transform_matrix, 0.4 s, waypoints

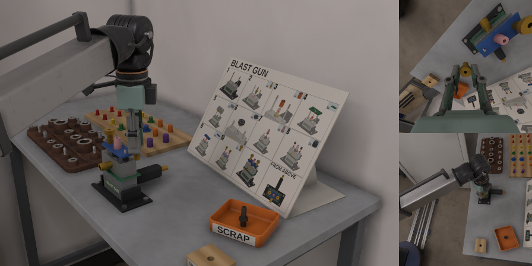R 863 414 164, 0 0 -100, 64 76 0, 24. Camera 447 -315 522, 58 72 -37, 78 -63 1
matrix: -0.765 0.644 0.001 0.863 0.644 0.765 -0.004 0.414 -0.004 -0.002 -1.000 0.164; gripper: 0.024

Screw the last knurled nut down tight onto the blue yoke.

matrix: -0.986 -0.166 0.005 0.866 -0.166 0.986 -0.003 0.469 -0.004 -0.004 -1.000 0.184; gripper: 0.000
